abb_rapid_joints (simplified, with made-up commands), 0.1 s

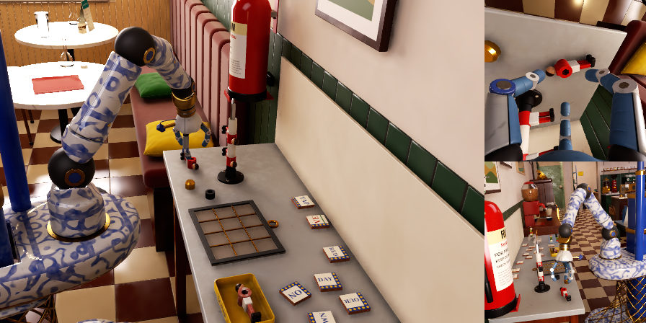R joints 6 27 39 110 -22 33 -8, 493 240 86, 21 21 -95, 58 76 30, 71, tips 0 -44 146, 38 22 146, -38 22 146. Torso joints 422. Base. Camera -140 -1165 841, 45 76 -46, 87 -49 4
MoveAbsJ [5.8,27.4,39.3,110.5,-21.9,32.6,-7.6], v10, fine, tool0;
g_MoveTo 71.4;
Set_thumb [0.0,-43.7,146.5];
Set_index [38.1,21.6,146.4];
Set_middle [-37.6,22.0,146.2];
Set_torso [422.2];
Set_base [0.0,0.0,0.0];

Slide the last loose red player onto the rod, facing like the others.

MoveAbsJ [5.4,32.6,40.2,106.5,-22.5,36.3,-11.5], v300, fine, tool0;
Set_thumb [0.0,-43.6,146.1];
Set_index [38.3,21.8,146.3];
Set_middle [-38.0,21.6,146.1];
Set_base [-0.1,0.1,0.0];
